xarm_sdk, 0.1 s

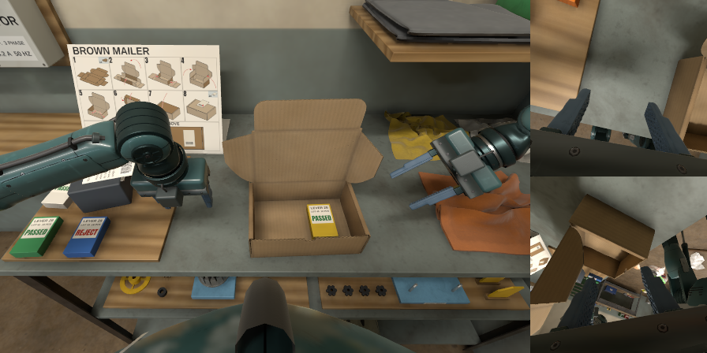R 428 -267 154, -3 75 -67, -76 -45 -47, 56. L 423 151 122, 26 0 -97, 4 -100 1, 70. Base. Head 0 46. Camera 110 0 514, 70 0 -72, 0 -100 0
right.set_servo_cartesian([427.9, -266.5, 154.1, -144.6, 35.3, -37.0])
right.set_gripper_position(431)
left.set_servo_cartesian([423.2, 151.0, 121.9, 179.7, -14.8, 2.4])
left.set_gripper_position(544)
base.move(0.0, 0.0, 0.0)
head.move(0.0, 45.8)

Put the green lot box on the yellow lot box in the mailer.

right.set_servo_cartesian([427.8, -266.5, 154.1, -144.7, 35.2, -37.1])
left.set_servo_cartesian([414.6, 207.2, 118.7, 179.7, -14.4, 2.8])
head.move(0.1, 45.7)
